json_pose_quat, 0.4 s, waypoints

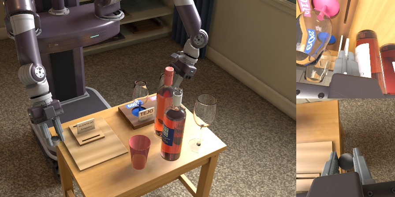R 534 -258 623, 50 4 -86, 9 -100 0, 30. L 497 231 635, -2 -46 -89, 100 -2 -1, 4. Base. Camera 1357 -473 1416, -66 46 -60, 54 84 5
{"right": {"position": [0.534, -0.258, 0.623], "rotation": [0.010, -0.964, -0.045, -0.262], "gripper": 0.030}, "left": {"position": [0.497, 0.231, 0.635], "rotation": [0.162, 0.694, 0.679, -0.173], "gripper": 0.004}, "base": [0.000, 0.000, 0.000]}

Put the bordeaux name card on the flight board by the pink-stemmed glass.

{"right": {"gripper": 0.025}, "left": {"position": [0.497, 0.278, 0.579], "rotation": [0.161, 0.695, 0.680, -0.170]}}
